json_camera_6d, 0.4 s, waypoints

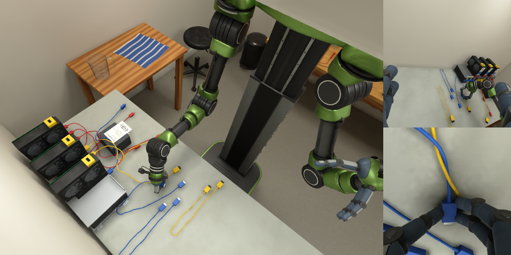R -146 266 1082, 0 56 83, 16 -82 55, 13, tips 0 -12 143, 12 19 145, -12 16 147. L 384 168 631, -93 37 3, -36 -92 17, 126, tips 0 75 145, 12 -74 147, -12 -74 147. Base. Camera 1934, 7 -55 -83
{"right": {"position": [-0.146, 0.266, 1.082], "rotation": [-0.987, -0.135, 0.090, 0.162, -0.820, 0.550], "gripper": 0.013, "thumb": [0.000, -0.012, 0.143], "index": [0.012, 0.019, 0.145], "middle": [-0.012, 0.016, 0.147]}, "left": {"position": [0.384, 0.168, 0.631], "rotation": [-0.087, -0.147, -0.985, -0.358, -0.918, 0.169], "gripper": 0.126, "thumb": [0.000, 0.075, 0.145], "index": [0.012, -0.074, 0.147], "middle": [-0.012, -0.074, 0.147]}, "base": [0.000, 0.000, 0.000]}

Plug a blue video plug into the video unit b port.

{"right": {"position": [-0.144, 0.253, 1.060], "rotation": [-0.987, -0.131, 0.091, 0.160, -0.817, 0.555], "gripper": 0.000, "thumb": [0.000, 0.016, 0.125], "index": [0.012, -0.009, 0.133], "middle": [-0.012, -0.012, 0.133]}, "left": {"position": [0.383, 0.169, 0.631], "rotation": [-0.087, -0.147, -0.985, -0.358, -0.918, 0.169], "gripper": 0.126, "thumb": [0.000, 0.075, 0.145], "index": [0.012, -0.074, 0.147], "middle": [-0.012, -0.074, 0.147]}, "base": [0.000, 0.000, 0.000]}
